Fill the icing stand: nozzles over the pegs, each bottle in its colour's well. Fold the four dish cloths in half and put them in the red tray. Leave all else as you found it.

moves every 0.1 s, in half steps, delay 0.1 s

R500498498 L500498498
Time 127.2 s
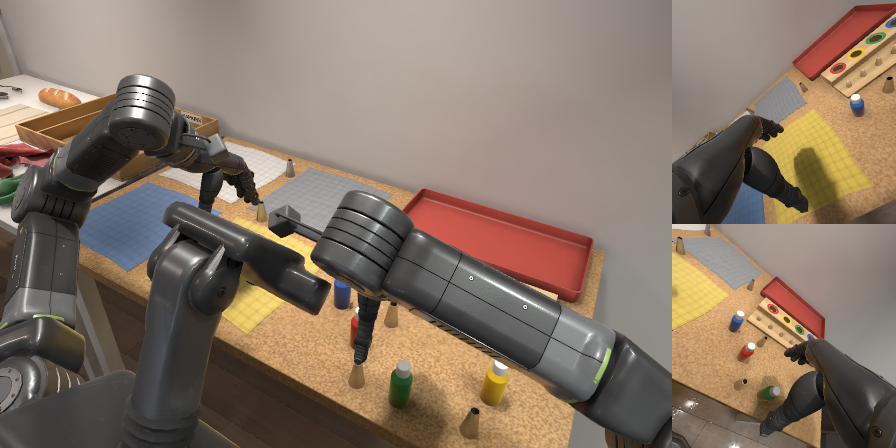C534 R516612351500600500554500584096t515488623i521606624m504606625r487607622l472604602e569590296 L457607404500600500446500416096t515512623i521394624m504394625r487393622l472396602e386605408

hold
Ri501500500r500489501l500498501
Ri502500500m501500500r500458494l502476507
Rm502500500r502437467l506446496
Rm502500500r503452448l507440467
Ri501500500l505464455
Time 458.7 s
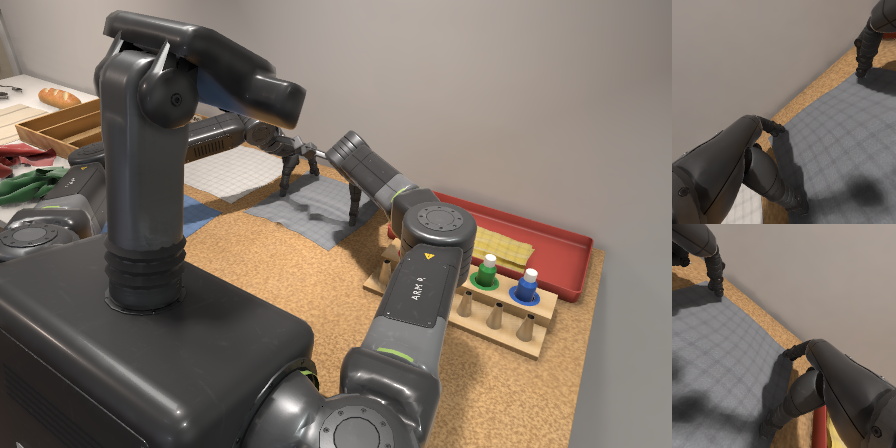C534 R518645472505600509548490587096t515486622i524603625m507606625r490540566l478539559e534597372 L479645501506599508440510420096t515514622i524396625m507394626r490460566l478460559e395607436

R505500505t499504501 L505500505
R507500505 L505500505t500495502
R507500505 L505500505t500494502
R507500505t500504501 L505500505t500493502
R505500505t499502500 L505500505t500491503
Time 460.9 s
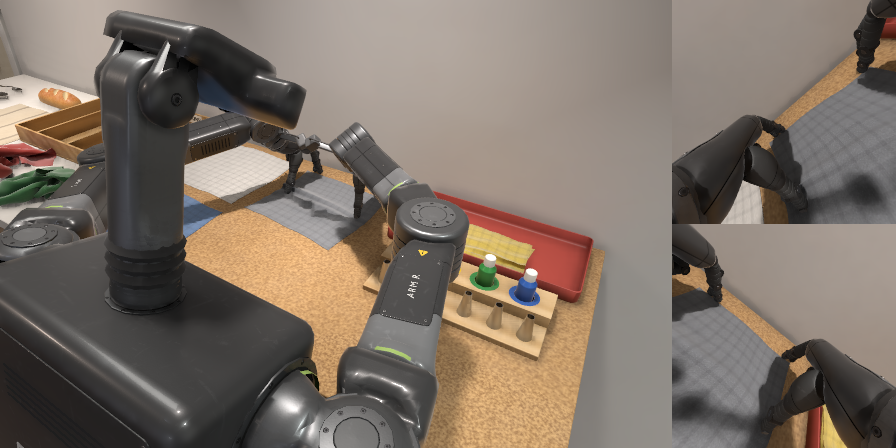C534 R520642475505599509548489587090t515494624i524597627m507601625r490540566l478539559e531597373 L481645504506600508440510420096t515511623i524396625m507394626r490460566l478460559e399607436

R492498485i500499499m500495500 Lt501494501
R495498483t500501498i500498499m500496500 Lt500497501
R493498483i500497500 Lt500499500
R493498483t500501500i500499500m500497500 Lt500503499
R492498485i500499500m500499500 Lt500505498
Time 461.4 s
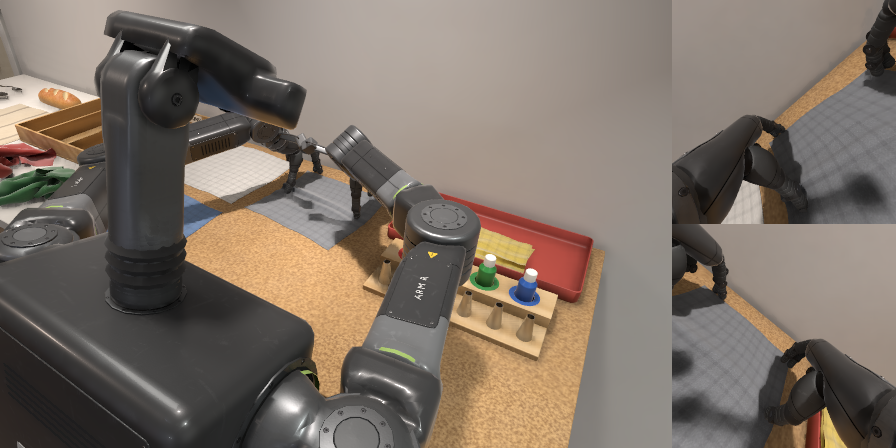C534 R518642472505599509548489587070t515504624i524590625m506589625r490540566l478539559e535596371 L481645504506599508440510420096t515511622i524396625m507394626r490460566l478460559e399607436

R492498485
R492498487m500501500
R494498487
R498500489
R499504494 L500498498t499501500
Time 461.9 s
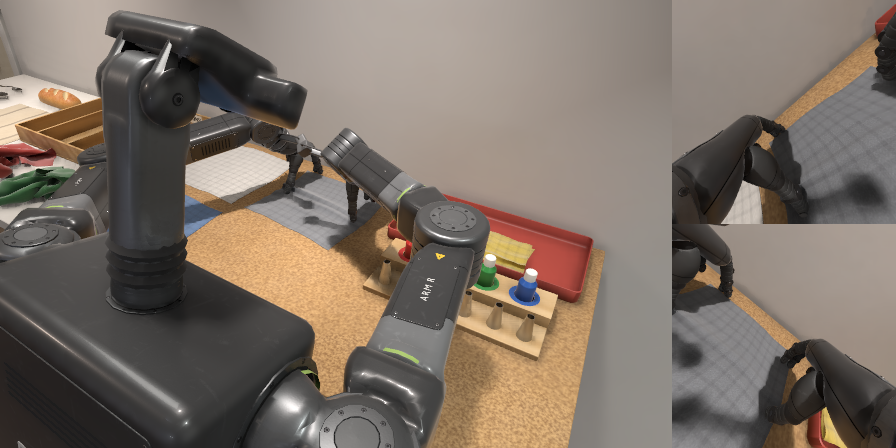C534 R516642469505599509548489587069t515505625i523589625m506589625r490540566l478539559e537596370 L481645504506599508440510420096t515515621i524396625m507394626r490460566l478460559e398607436

R500508498e495500503
R500510498
R500510498
R501508496
R501506496
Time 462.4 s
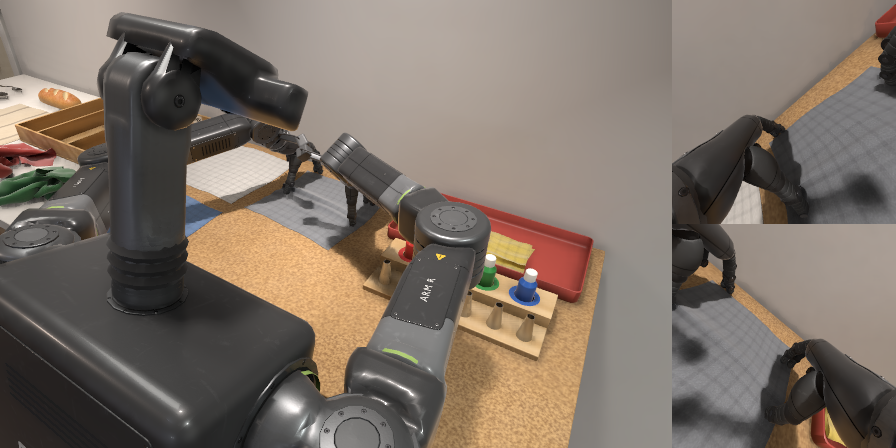C534 R516645468505599509548489587069t515505625i523589625m506589625r490540566l478539559e538596370 L481645504506599508440510420096t515516621i524396625m507394626r490460566l478460559e399607437

hold
hold
R502506500
R504506503t500500499
R505506505
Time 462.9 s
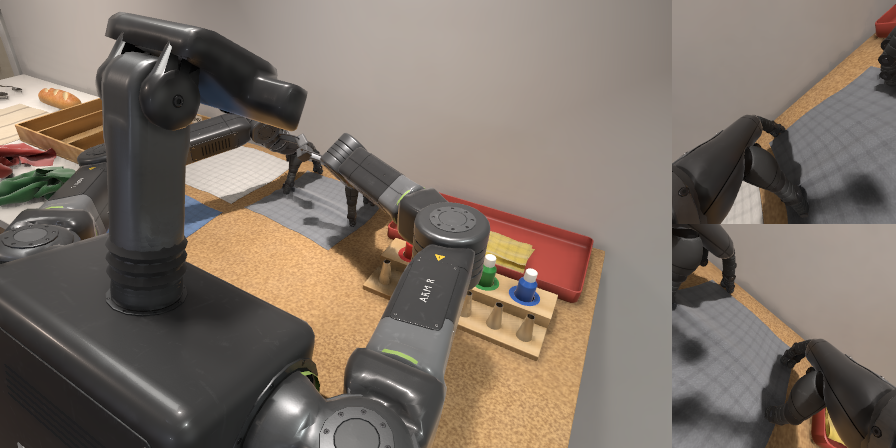C534 R516645468504599509548490587069t515504625i523589625m506589625r490540566l478539559e537597370 L481645504506599508441510420096t515515621i524396625m507394626r490460566l478460559e399607437

R507506505
R507504507
R509504508t501505500
R509504510
R509504508t500506501
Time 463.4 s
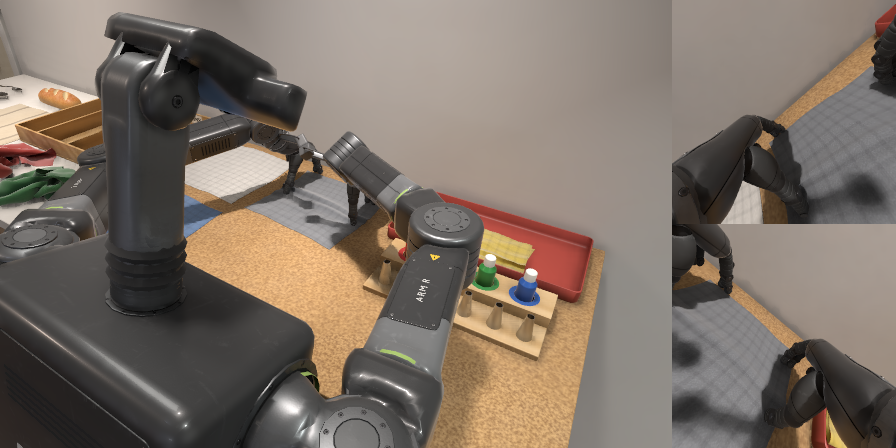C534 R517645470504600508548491587072t515502624i523589625m506589625r490540566l478539559e536597371 L481645504506599508441510420096t515515621i524396625m507394626r490460566l478460559e399607437

R509504508
R507504505t500508501
hold
Rt500511501
Rt500512501
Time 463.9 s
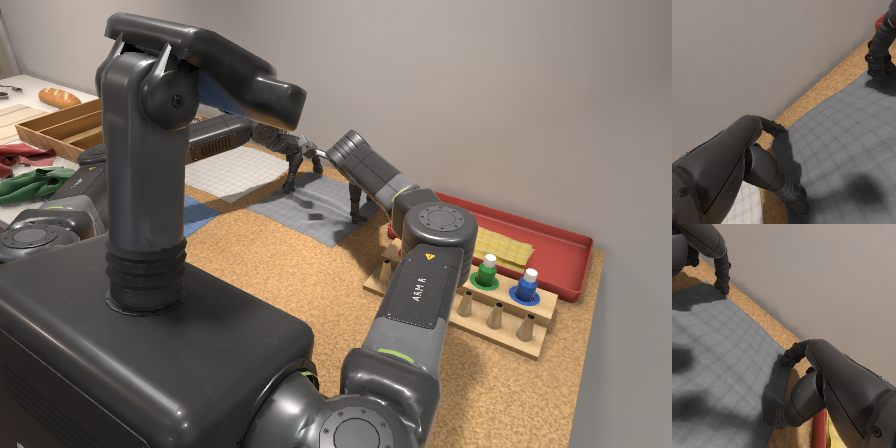C534 R518645472504600508548491587073t515501624i523589625m506589625r490540566l478539559e534598372 L481645504506599508441510420096t515515621i524396625m507394626r490460566l478460559e399607437

Rt500512500
Rt500512500
Rt500512500 Lt499500499
hold
R504502499 L500496498
R502496498 L499490496t499501500
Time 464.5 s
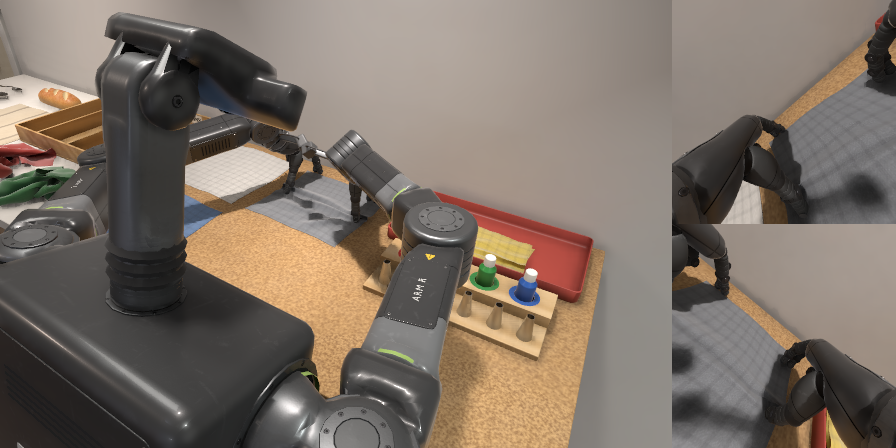C534 R518645472504600509548490587068t515505624i523589625m506589625r490540566l478539559e534598372 L481645504506599508441510420096t515515620i524396625m507394626r490460566l478460559e399607437

R501488496 L499482496t499500500
R499480494 L499476494t500499502
R497478491t500495500 L497476491500500500500t501497503
R498484489498500502500t500492500 L492484485498500502500
R496492485493500503500t500503500i500496500m500496500 L487492480495500505500t501493502i500504501m500504500
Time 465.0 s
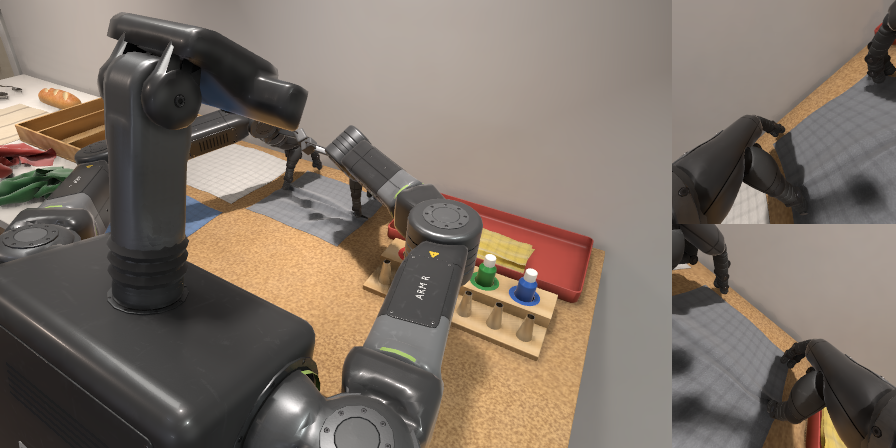C534 R518642471505599509548490587063t515511624i523589625m506589625r490540566l478539559e535596371 L480642503506599508441510420096t515513623i524396625m507394626r490460566l478460559e398606437

R495494483491500505500t500512500i500490500m500491500 L482496475491500507500t500489502i500509501m500509500
R493494481489500506500i500488500m500488500 L480496472490500509500t500485501i500510500m500511500
R493494483491500507500t500510500i500488500m500488500 L482494473491500507500t500488500m500511500
R494496485493500503500t500502500i500493500m500493500 L487494478493500505500t500491500i500502498m500511500
R498496489t500502500i500495500m500494500 L492496488t500490500i500505499m500511500
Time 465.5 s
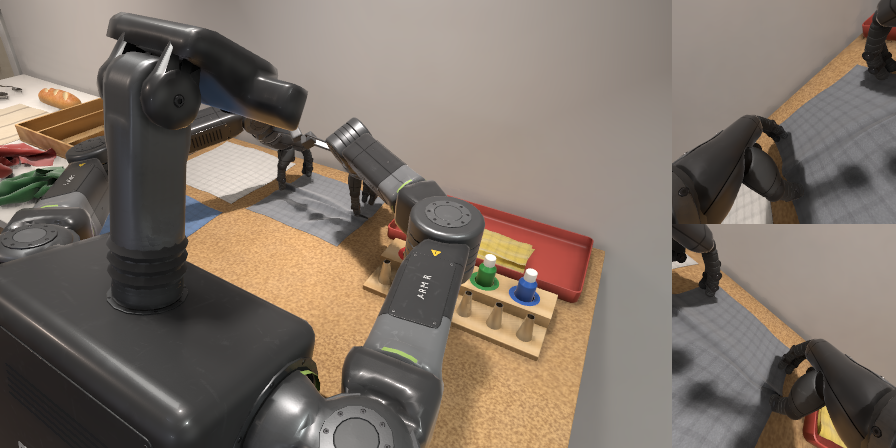C534 R516641468500600501548499588037t515522624i523574625m506575626r490540566l478539559e535595371 L476641497501600501440501420072t515496625i524409626m507408626r490460566l478460559e394605436

Ri500499500m500498500 Lt500488500i500510500m500512500
Rt500499500 Lt500490500i500510500m500512500
Rt500501500i500499500m500498500 Lt500491500i500511500m500513500
Rt500507499i500496500m500496499r500500499l500500499 Lt500492500i500511500m500506500
Rt500501500i501500500m500499500r501500500l500500501 Lt500498500i500505500m500505500
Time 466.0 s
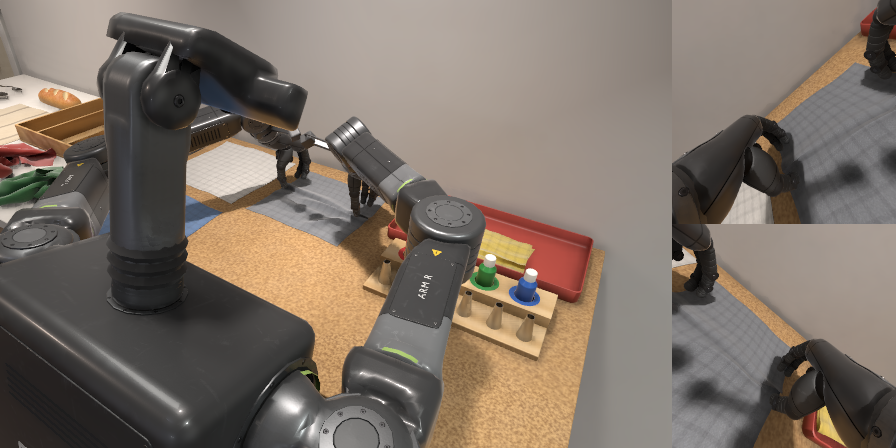C534 R516641467500600500548499588034t515522625i523572625m506571626r490540566l478539559e535595371 L475641496500600500440500420044t515482625i524421626m506425626r490460566l478460559e394604436

Rt500499500i500499500r500500501 Lt500497500i500506500
Rt500498500r500500501 Lt500497499i500503499m500503499
Lt500499500i500502500m500501500
Lt500499500i500501500
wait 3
R501504496t500498500i500502500m500501500 L501502496t500502500i500498500m500498500e502496500
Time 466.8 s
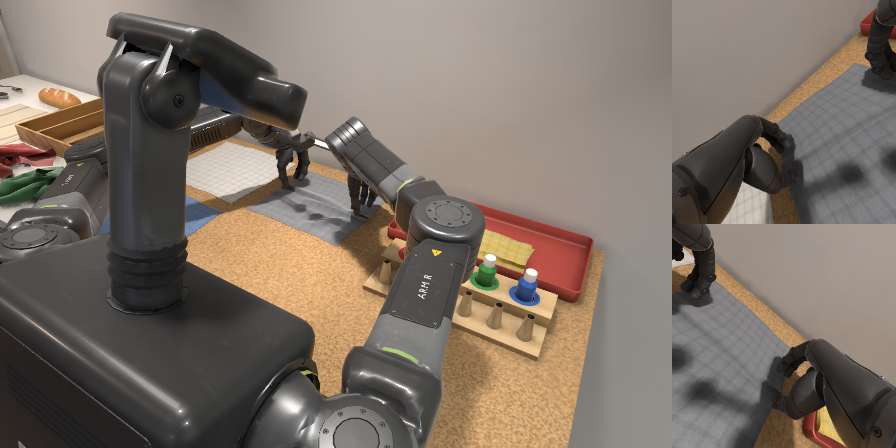C534 R516641467501600500548499588030t515524624i524569625m506570625r490540567l478539560e535595371 L475641496500600500440500420030t515476625i524430626m506431626r490460566l478460559e394604436

R501510496 L501508496
R501514496m500501500 L498512498i500499500
R501516496 L498516498
R501514496 L500514498
R501512496 L500512498
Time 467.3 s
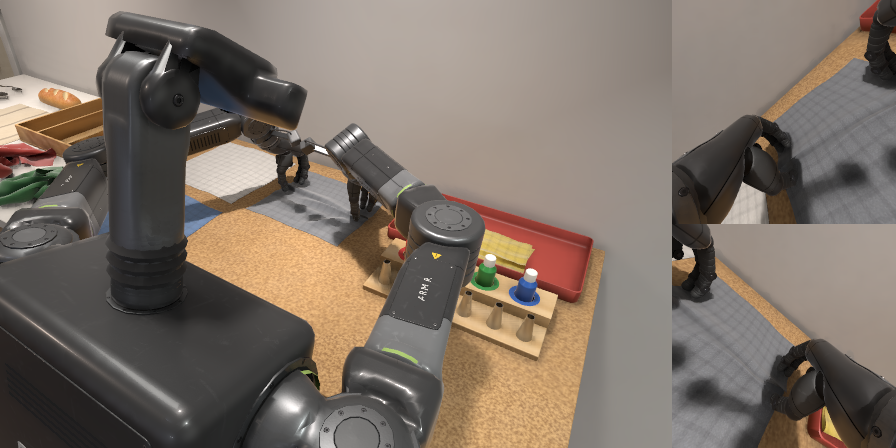C534 R516644467501600500548500588034t515522624i524571625m506571626r490540567l478539560e536596371 L475644496500600500440500420034t515478625i524429626m506429626r490460566l478460559e393605436

R501508496 L500508498
R501506496 L498506498
hold
R501504496
hold
Rt500500501
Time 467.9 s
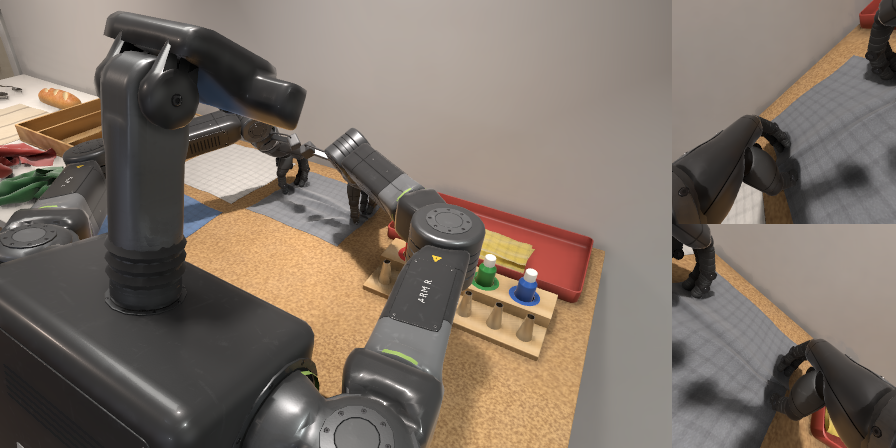C534 R516646466501600501548499588034t515523624i524571625m507571625r490540567l478539560e536598371 L475646496500600500440500420034t515478625i524429626m507429625r490460566l478460559e393606436

hold
Rt500502500i500498500m500498500r500500499l501500499 Lt500496499i500502499m500502499
Rt501510498i500494499m500494498r500500498l501500498 Lt501491498i500504499m500504499r500499499l501500499
Rt501517496i499491498m499490497r500500497l501500497 Lt501486497i499506499m499506498r500500497l501500497
Rr500500497 Lt501483496i499507499m499507498
Rt501510498m500497500r500500497l500500497 Lr500500497l500500497
Rt500503500i500499501r500500497 Lt500496499i500505499m500503499r500500497
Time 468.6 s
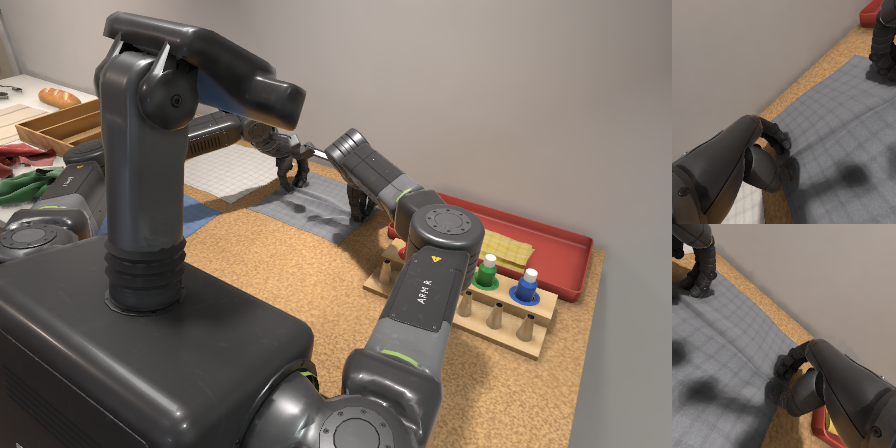C534 R516646466500600500548500588014t515533622i523563624m506563623r490540564l479540557e536598371 L475646496500600500440500420016t516465622i523433625m506435624r491460563l479460557e393606436

Rt500498501r500500497l500500498 Lm500502500l500500498
Rt500496501i501501501m500501501r500500497l500501498 Lt499503502i500503500m500500501r500500497l500499498
Rt500496501m500500501r500501498 Lt499505502i500502500l500499498
Lt500503502r499499498l500499498
Rt499497501i500502501m500501501r500500501l500500501 Lt499508503i500499501m501497502r500500504l500501502
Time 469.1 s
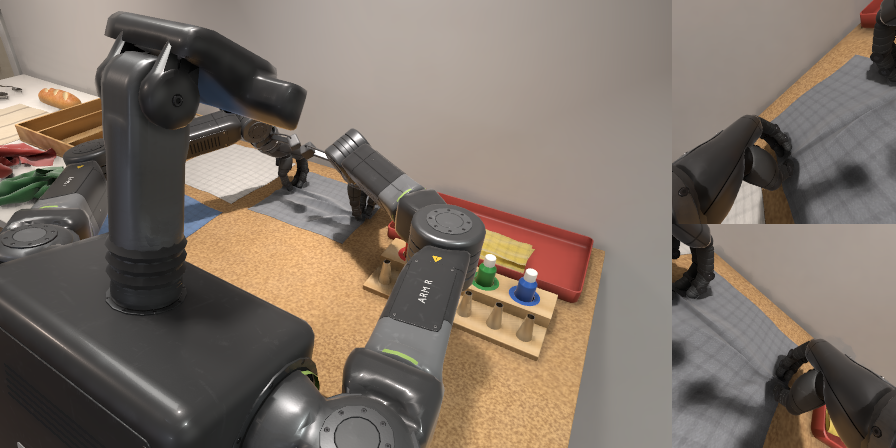C534 R516646466501600501548499588012t516535622i523561624m506563624r490540559l479540554e536598371 L475646497500600500440501420012t516464622i523436625m506437624r491460559l479459554e393606436

Rt499496502r500500507l500498506 Lt500505502i500500501m501500502r500500508l500502507
Rt499500501i500501501m500500501 Lt500499500m500500501r500500506
Rt500505499i500498500m500497499r499501501l500500501 L501502496t501491498i500504499m500504499r500499501l500500501
Rt500507498i500497499m500495499r499500497l501501497 Lt501489497i499506498m500505498r500500497l501499497
Rt500507498i500496499r500500497 Lt501491497m500505498
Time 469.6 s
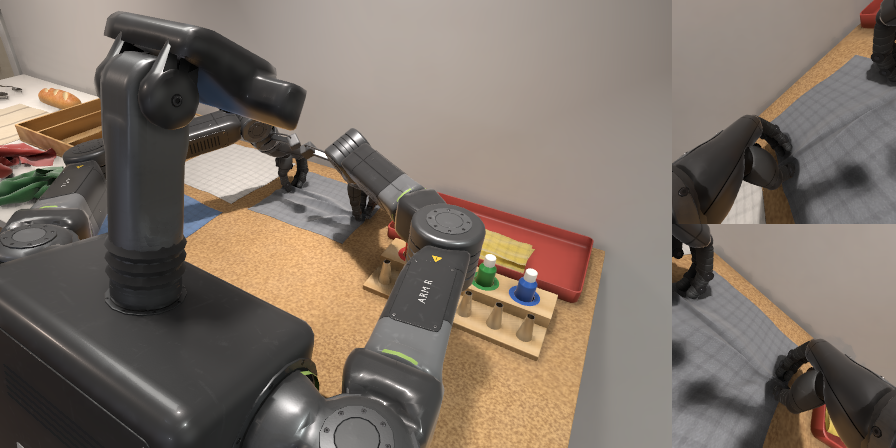C534 R516646466501600501548499588012t516535623i523561625m506562625r490541565l478539559e536598371 L475646497500600500440501420013t516465623i524436625m506437625r490460565l478461559e393606436

Rt501508498i499495499m500496499r500500497l501501498 Lt500494498i499506499m500504499r500500497l501499498
Rt501508498i499495499m500496499r500500497l500500498 Lt500494498i500505499m500503499r500500497l500500498
Rt501510497i499493498m500495498l500500498 Lt501492497i499507498m500504498l500500498
Rt501510496i499492497m499494497r500501497l500500498 Lt501492497i499507498m499504498r500500497l500500498
Rt501510496i499492498m499493498r500501497l500501498 Lm499505498l500499498
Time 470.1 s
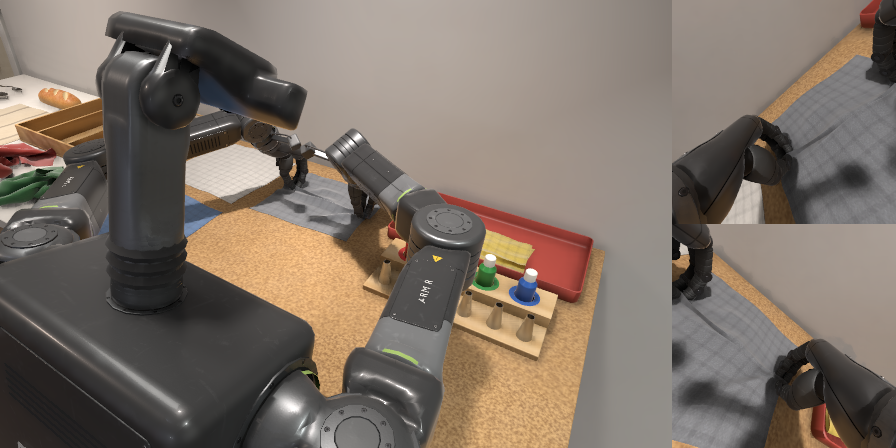C534 R516646467501600501548499588001t516543622i523559625m506558624r490540560l479540554e536598371 L475646496500600500440500420000t516454620i523441624m506443623r491460560l479460554e393606436

Ri499492498l500501498 Lt501492497r500499497l500499498
Rt501511496r500501498 Li500506498l500499498
Ri499491497m500493496l500501499 Li499507498
Rt501512495r500501499 Lt500492497i499507498r499499499l500499499
Rm500492497 Lm500505499
Lt500491497r499498499
Rr499501500 Lm500505498
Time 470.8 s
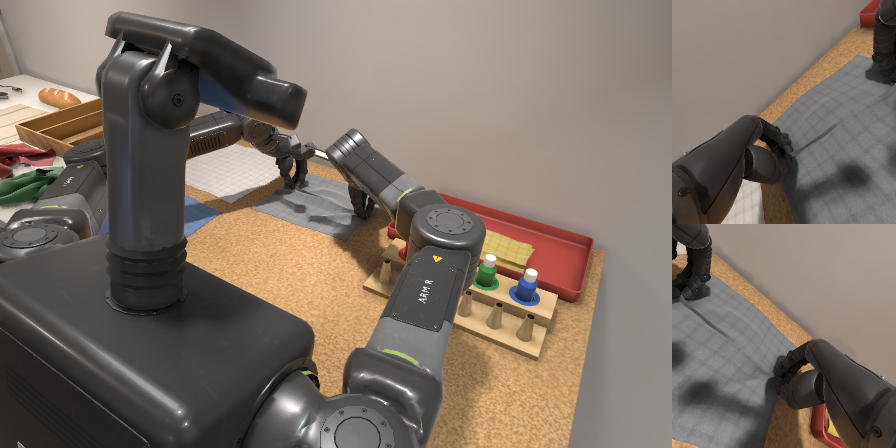C534 R516646467501600501548499588000t516543622i524558625m506557624r490542556l478542551e536598371 L475646496500600500440500420000t517454621i523441624m506444623r490458556l478458551e393606436

Lt500490496i499508498m500506498
Rt501513495
Lm500506497
R499498496t501512495 L501498496i499508497m500506497
R499494496 L501494496
R498488498500500502500t501511496 L500486498
R498482498 L500480498t500491497
R500478498e493484503 L501478496
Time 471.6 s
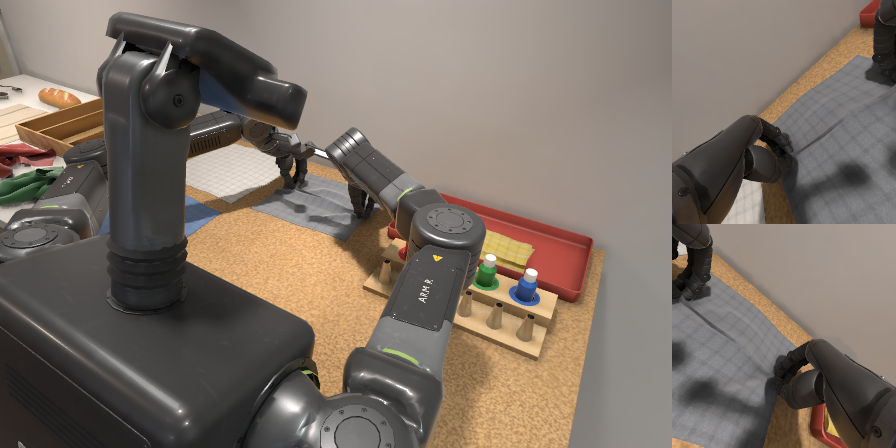C534 R516645467500600500548500588000t516542622i524557625m506557625r489543556l478542551e536597371 L475645496500600500440500420000t517454622i523442625m506445624r490457556l478458551e393605436

R501478496 L501480496m500505498
R501480496 L500480498t500491496
R500482498 L500480498
R500484498i498493498 L501484496
hold
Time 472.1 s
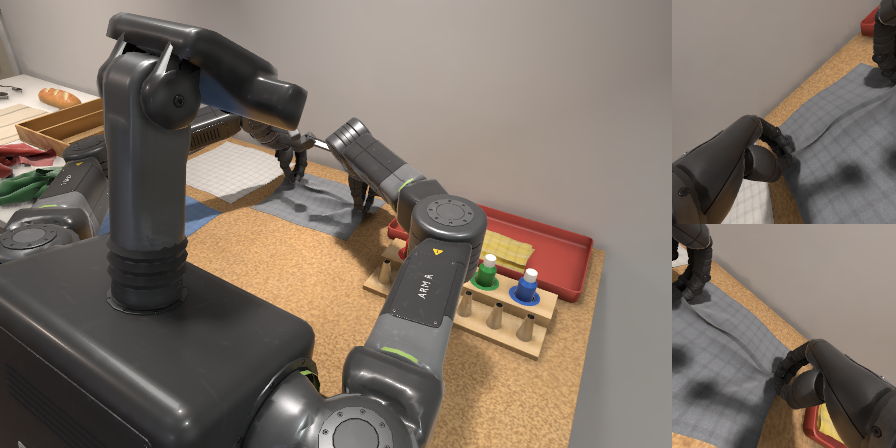C534 R516641467500600500548500588000t516542622i524557625m506557625r489543556l478542551e536594371 L475641496500600500440500420000t517454622i523442625m507444624r490457556l478458551e393604436

R501496496 L500496498
hold
hold
hold
R501492496 L501490496
R501484496 L501484496
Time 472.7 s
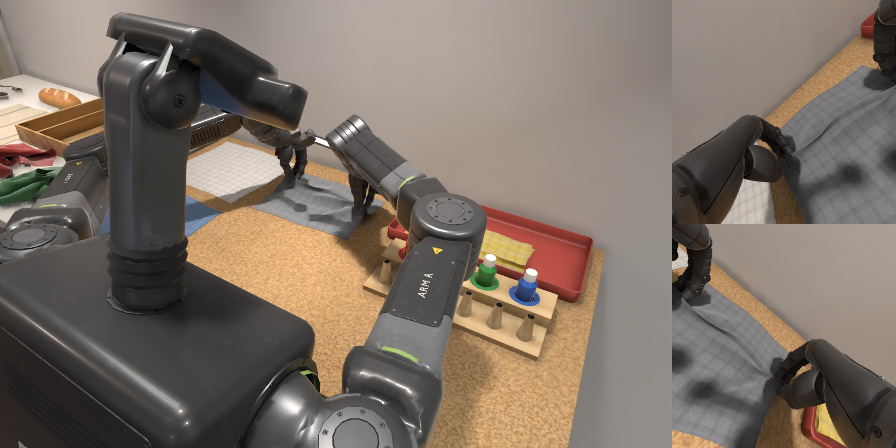C534 R516640467500600500548500588000t516542623i523557625m506557625r489543556l478542551e536594371 L475640496500600500440500420000t517454622i523442625m507444624r490457556l478458551e394603436

R500478498 L501478496
R500476498502500498500 L500476498502500498500
R500472498 L500472498
R501468496502500498500 L500468498502500498500
R501464496502500498500 L501462496502500498500
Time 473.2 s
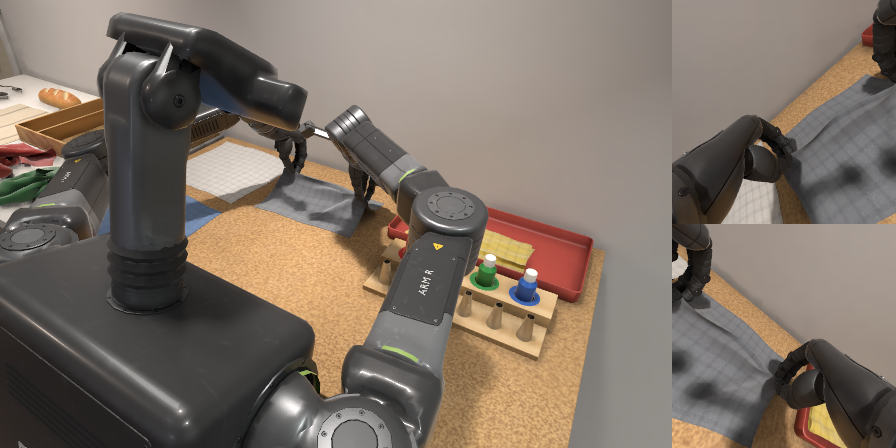C534 R516634467501600501548499588000t516542623i523557625m506557625r489543556l478542551e536591371 L475634496501600501440501420000t517454622i523442625m507444624r490457556l478458551e394602436

R501460496504500499500 L501460496504500499500e500482500
R501458496 L499458496504500499500
R501458496504500499500 L499458496502500498500
R502458498 L501458496502500498500
R502458498502500498500 L502458498503500496500
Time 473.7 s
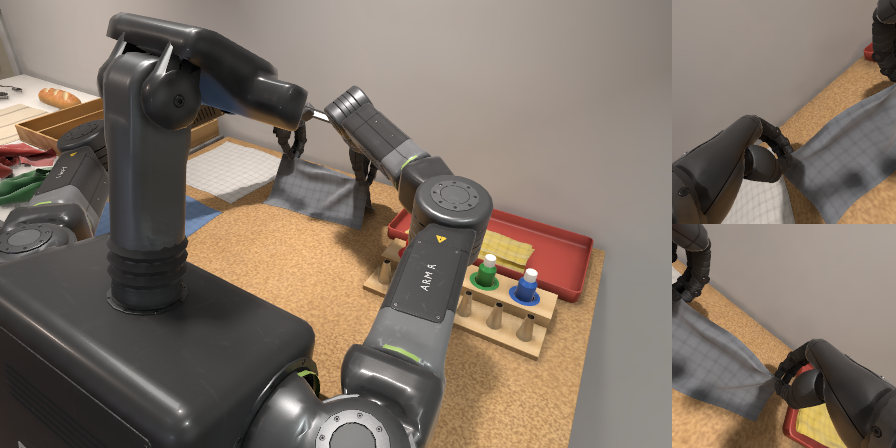C534 R516624467502600504548495588000t516542623i523557625m506557625r489543556l478542551e536587370 L475624496502600504440504420000t517454622i523442625m507444624r490457556l478458551e393598436

R504458499502500498500 L502458498505500497500
R504458499505500497500 L502458498
R506460499e490478498 L505460497502500498500
R510460502504500499500 L509458497502500498500
R512462502504500499500 L508462499504500499500
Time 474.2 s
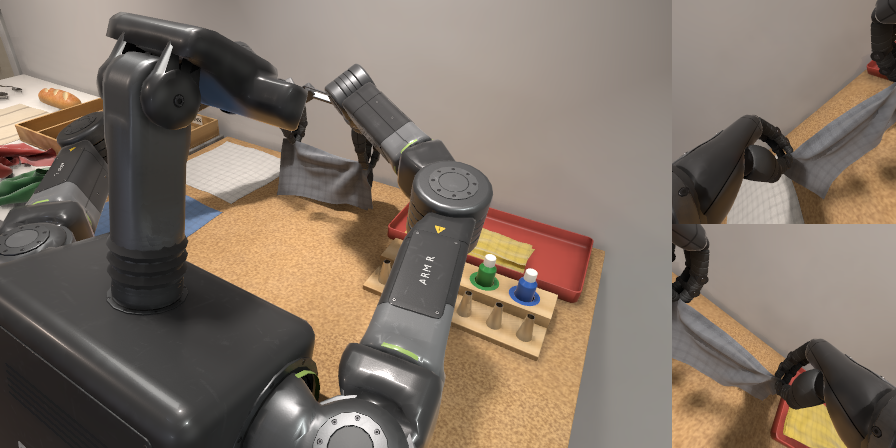C534 R517614468504600507548492588000t516542623i523557625m506557625r489543556l478542551e534582370 L476614496505600506440508420000t517454622i523442625m507444624r490457556l478458551e394594436

R510466502 L508464499
R510470504502500498500 L506468499502500498500
R510474502 L507472497502500498500
R508476501 L506478499
R506480499502500500500 L506480499
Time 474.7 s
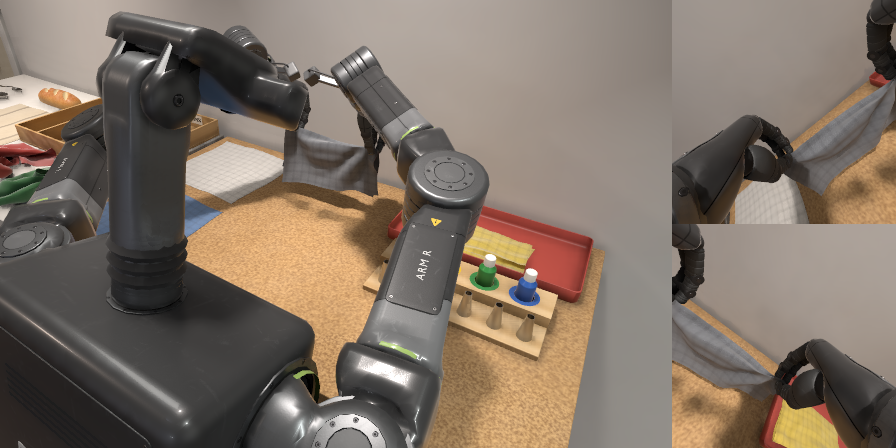C534 R520607469505600509548490587000t516542623i523557625m506557625r489543556l478542551e532578370 L477607497506599508441510420000t517454622i523442625m507444624r490457556l478458551e397591436

R504488499 L502486498
hold
hold
hold
hold
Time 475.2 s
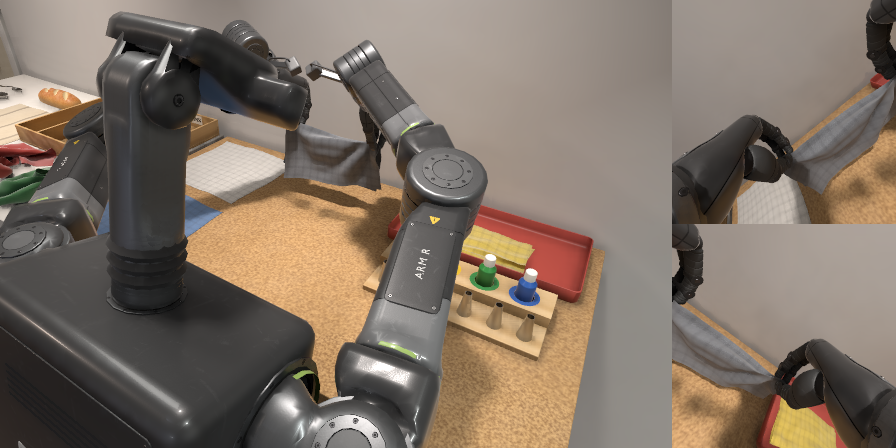C534 R520605470505599509548490587000t516542623i523557625m506557625r489543556l478542551e532577370 L478605497506599508441510420000t517454622i523442625m507444624r490457556l478458551e398590436

hold
hold
hold
hold
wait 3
R507496497 L507496497
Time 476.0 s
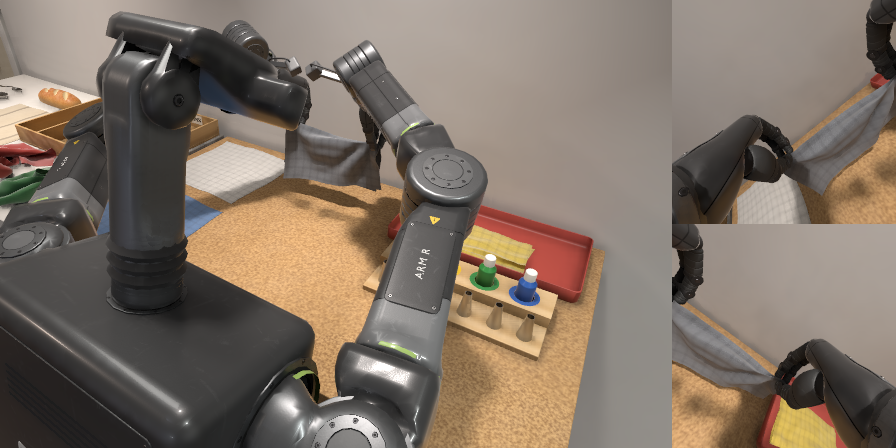C534 R520605470505599509548490587000t516542623i523557625m506557625r489543556l478542551e532577370 L478605497506599508441510420000t517454622i523442625m507444624r490457556l478458551e398590436

R512496498 L514494498
R521494497502500498500 L520492499502500498500
R525494498 L524492500
R529494497502500498500 L529494499502500498500
R531492497504500499500 L533492497505500497500
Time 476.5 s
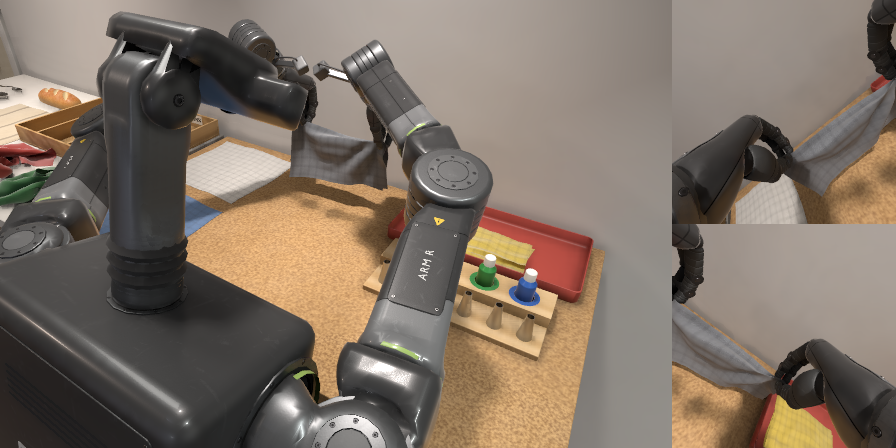C534 R524604470505599510548489587000t516542623i523557625m506557625r489543556l478542551e533577369 L482604498507599509441511420000t517454622i523442625m507444624r490457556l478458551e401589437

R537492496505500497500 L535492498505500497500e524492500
R541492495505500497500 L541492497505500497500
R546492493505500497500 L546492493505500497500
R550494492506500499500 L550492492505500497500
R554494491507500497500 L554492491507500497500
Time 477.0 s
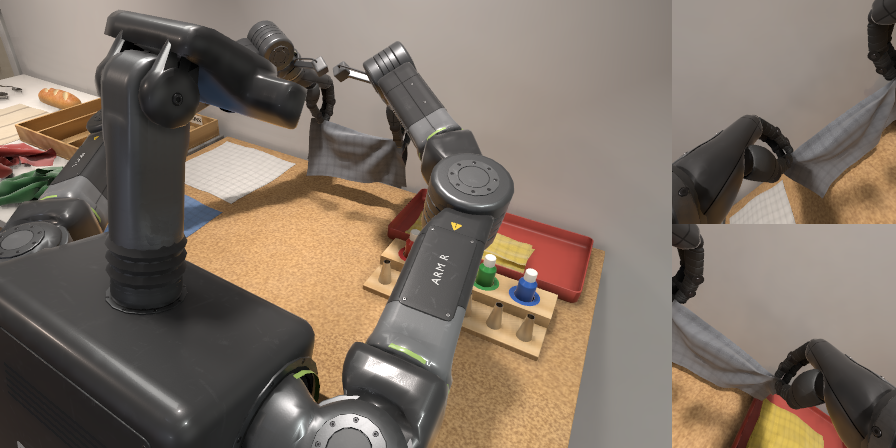C534 R535603470508599514547484587000t516542623i523557625m506557625r489543556l478542551e538578367 L493603498509599513441516421000t517454622i523442625m507444624r490457556l478458551e408588437

R559494487507500497500i499492497 L557492489507500495500
R561494484507500497500e538502476 L561494484507500495500
R564494480507500497500 L564494482507500495500
R566496479507500497500 L566496479507500495500
R565496476507500497500 L565496476507500495500
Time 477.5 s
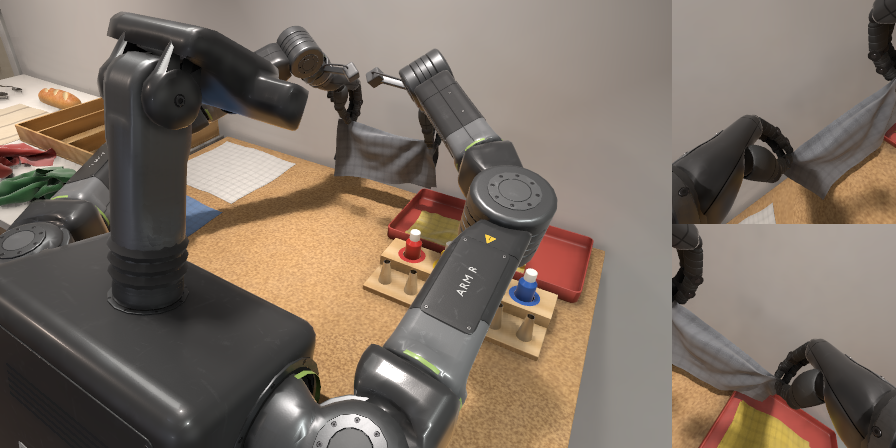C534 R551602467511598519547478586000t516542623i523557625m506557625r489543556l478542551e549578361 L509602495513598518442522422000t517454622i523442625m507444624r490457556l478458551e419588436

R565498474507500495500 L565498474507500495500e544494489
R565498474509500495500 L565498474507500495500
R565498474509500497500 L563496474507500495500
R565500472507500497500 L563500474507500495500
R565500474507500497500 L565500474507500495500
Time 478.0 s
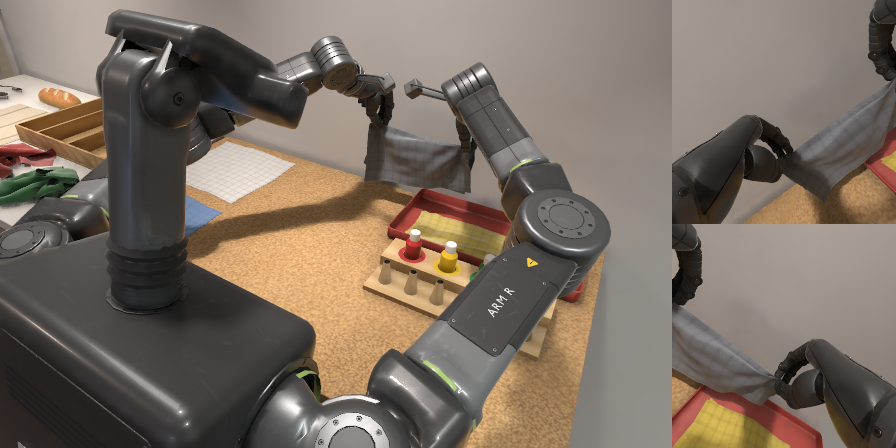C534 R567602462514596525546471584000t516542623i523557625m506557625r489543556l478542551e560581352 L524602490517596523443528423000t517454622i523442625m507444624r490457556l478458551e431586434

R565500474507500495500e529506470 L563498474507500495500
R563498474507500495500 L563498474507500495500
R563498474507500495500 L561498476507500495500
R561500476507500497500 L561502476507500495500
R558502479507500497500 L556502479507500495500
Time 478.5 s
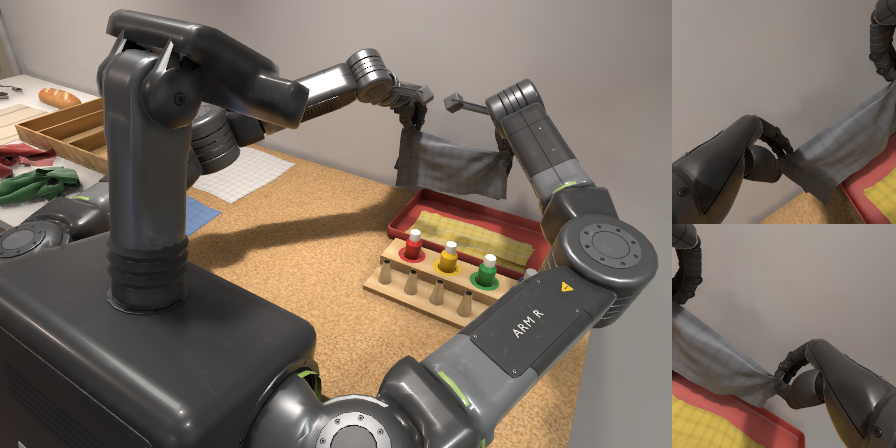C534 R586602455517593531545464582000t516542622i523557625m506557625r489543556l478542551e568584343 L543602483521594528444535425000t517454622i523442625m507444624r490457556l478458551e444587429

R552504480507500497500 L552504480507500495500
R550504482507500497500 L548504482505500495500
R543504483505500497500 L544506481505500495500e545498471
R541504485505500497500 L539506482505500497500e541492470
R535506487 L535504486505500497500e539492470
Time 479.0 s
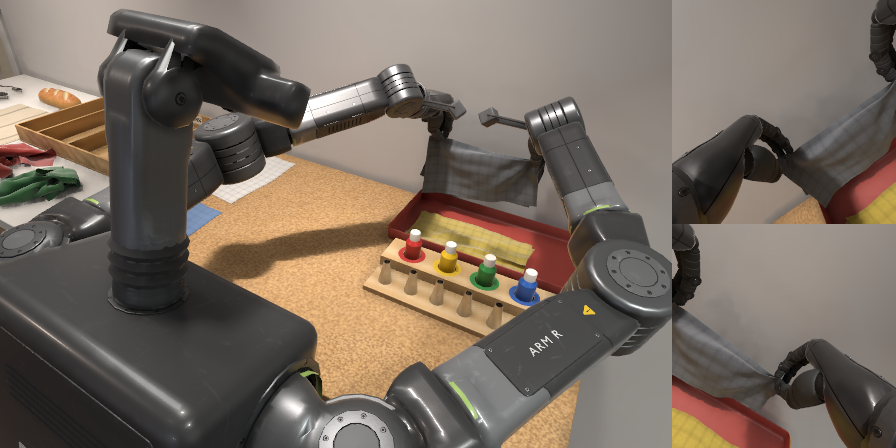C534 R599604451519591536544459580000t516542622i523557625m506557625r489543556l478542551e573587337 L557604479524591533445541427000t517454622i523442625m507444624r490457556l478458551e456587422

R532508489504500499500 L530506489e539498470
R526506490 L526506492503500496500
R522506489502502498500 L520508491
R517506493 L515506492502500498500
R513506496502500498500e500500500 L511504494
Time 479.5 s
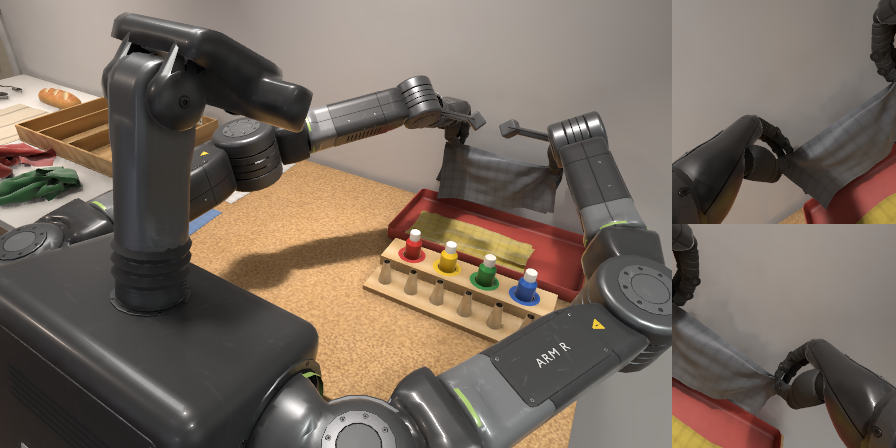C534 R607606449521590538544457579000t516542622i523557625m506557625r489543556l478542551e575590334 L565606477526590535446543428000t517454622i523442625m507444624r490457556l478458551e464586415

Re499498504 L505504497
hold
L494498497
hold
R496498497
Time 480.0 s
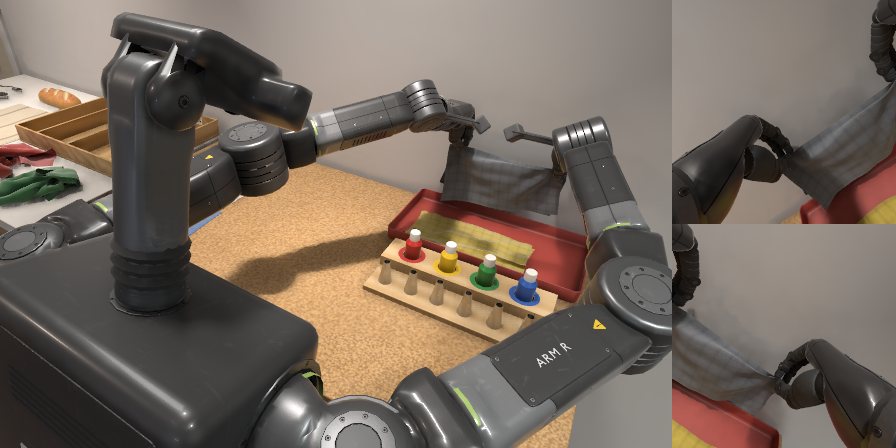C534 R609607449521590539543456579000t516542622i523557625m506557625r489543556l478542551e575590334 L566607476526590535446544428000t517454622i523442625m507444624r490457556l478458551e467587413

hold
hold
L492498497
hold
L492498499
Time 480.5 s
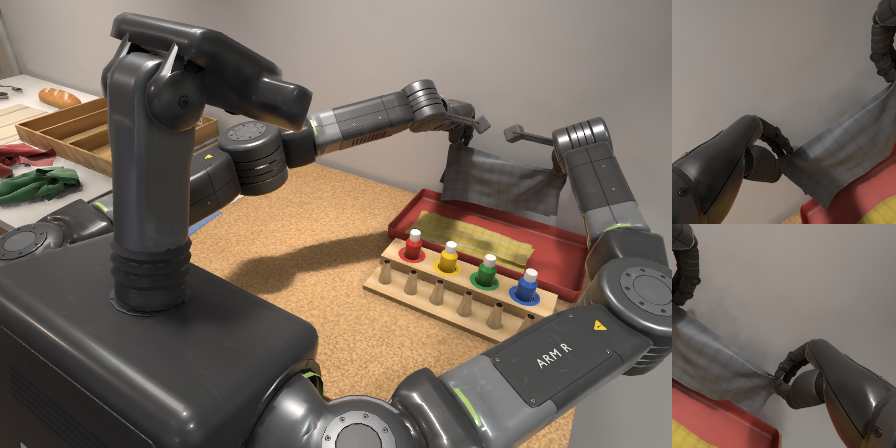C534 R609607448521590539543456579000t516542622i523557625m506557625r489543556l478542551e576590334 L566607476526590535446544428000t517454622i523442625m507444624r490457556l478458551e467587413

hold
hold
hold
hold
hold
hold
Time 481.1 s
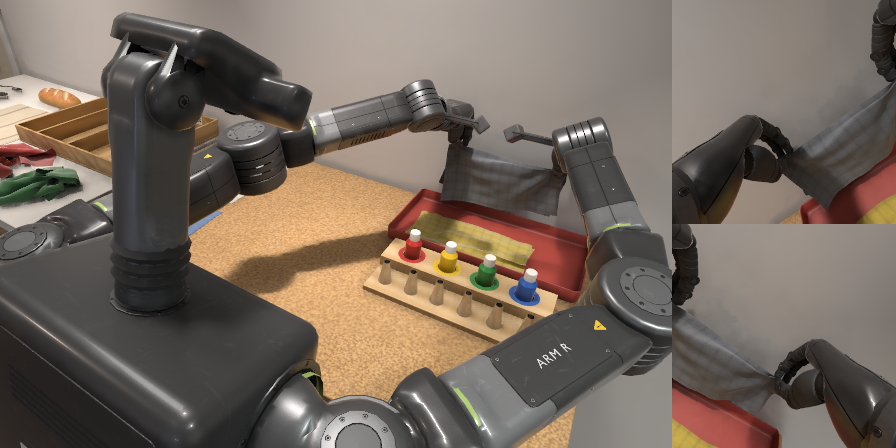C534 R609607448521590539543456579000t516542622i523557625m506557625r489543556l478542551e576590334 L566607476526590535446544428000t517454622i523442625m507444624r490457556l478458551e466587414

hold
hold
hold
hold
R498504500 L494504499
R498512500 L496512499
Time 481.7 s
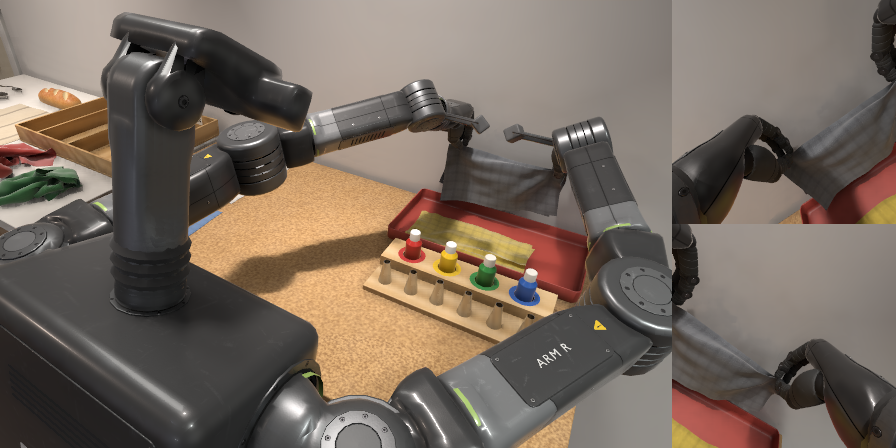C534 R609607448521590539543456579000t516542622i523557625m506557625r489543556l478542551e576590334 L566607476526590535446544428000t517454622i523442625m507444624r490457556l478458551e466587414

R496518499 L496520497
R496522499 L495522495
R496524497 L489520490
R496526497498500500500 L486520488
R495524493 L485516481
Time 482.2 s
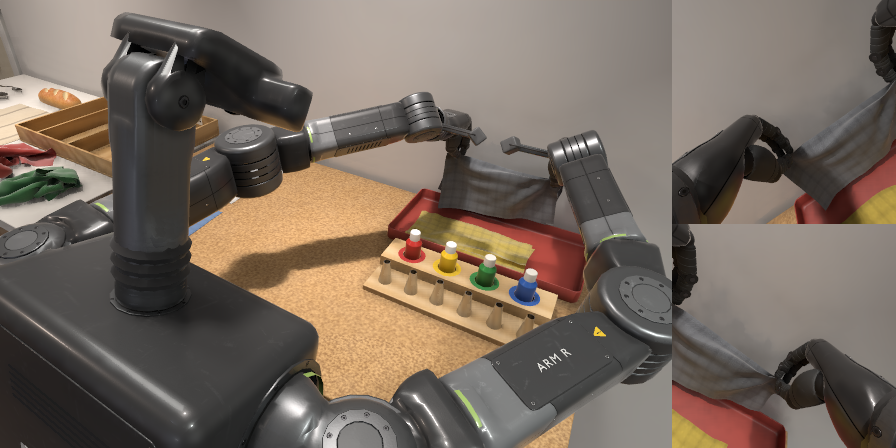C534 R609614448521590539543456579000t516542622i523557625m506557625r489543556l478542551e576593333 L565613475526590535446544428000t517454622i523442625m507444624r490457556l478458551e464589416

R491522490498500502500 L483512479498500502500
R488518484495500503500 L484512477495500503500
R485518481493500503500 L484514477493500505500
R485516481493500503500 L485516481493500505500
R485516481493500503500 L485516483493500505500
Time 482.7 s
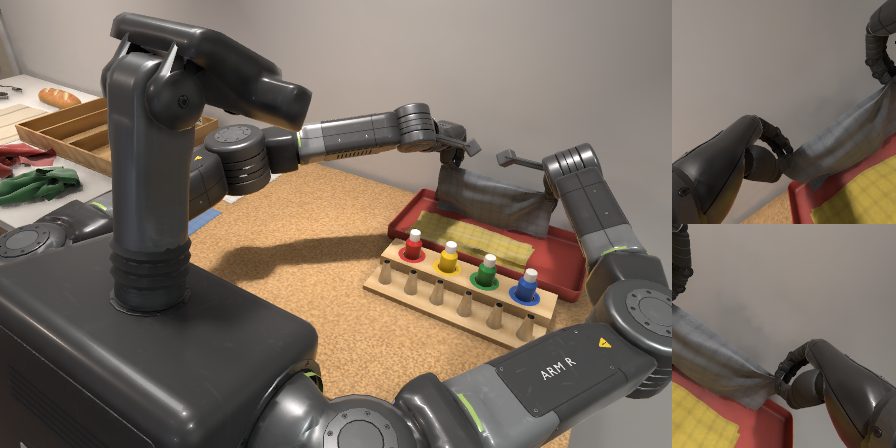C534 R607620445519592535544460580000t516542622i523557625m506557625r489543556l478542551e578595331 L562617470524592532445540427000t517454622i523442625m507444624r490457556l478458551e459591421

R485514481491500505500 L487518484493500505500
R485514481491500505500 L487516482491500507500
R485514481491500505500 L487516482491500507500
R485514479489500506500 L487516482491500507500e500500500
R485514481489500506500 L487518484491500507500e500500498
